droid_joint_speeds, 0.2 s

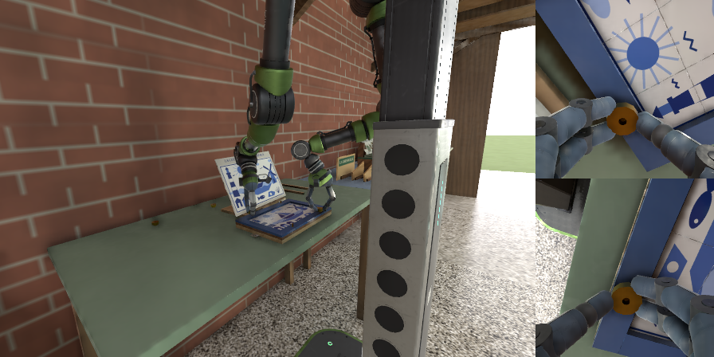R joints -30 -20 93 4 -113 6, 209 -140 49, 0 0 -100, 91 41 0, 15, tips 0 -17 144, 12 14 145, -12 15 146. L joints -30 13 58 -4 -111 -6, 402 42 49, 1 -1 -100, -81 58 -1, 15, tips 0 17 144, 12 -16 146, -12 -14 145. Torso joints 832. Base. Camera -235 656 358, 65 -73 -21, -75 -66 -3

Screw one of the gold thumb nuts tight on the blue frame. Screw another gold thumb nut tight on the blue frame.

[0.64, -0.15, 0.11, 0.94, 0.40, 1.43, 1.00, 0.000, 0.000, 0.000, 0.000, 0.000, 0.000, 0.000, 0.000, 0.000, -0.33, -0.18, 0.24, -1.13, 0.38, -1.74, 1.00, 0.000, 0.000, 0.000, 0.000, 0.000, 0.000, 0.000, 0.000, 0.000, 0.000, 0.000, 0.000, 0.00]
